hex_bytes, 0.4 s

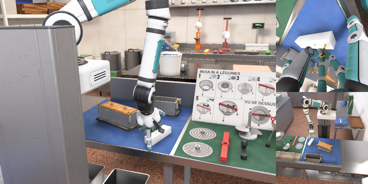R 45 484 1018, 11 84 53, -92 -12 38, 0, tips 0 -6 145, 92 -30 144, 6 7 147, -5 7 148, -95 -31 142. Base. Camera 552, -1 29 96, 100 2 0

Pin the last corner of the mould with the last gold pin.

6678235D285F8908A7D888008008007F080B80780080080080080080082180A811800800800
